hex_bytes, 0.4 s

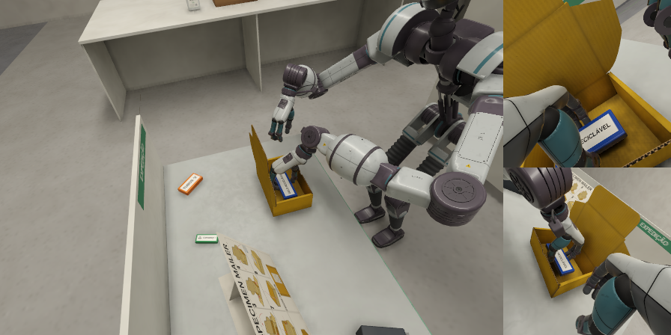R 79 764 955, 0 100 0, -64 0 -77, 42, tips 21 27 153, 30 89 155, 5 89 154. L 64 859 754, 0 100 0, 97 0 25, 53, tips 21 -19 153, 30 -92 155, 6 -92 155. Base. Camera 904, -6 71 70, 100 8 0

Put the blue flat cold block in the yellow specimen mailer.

800800800800800800A528008008008008008008008008008027FC8C37F47FC8038C57F490582680275B81A7FE790819800800800
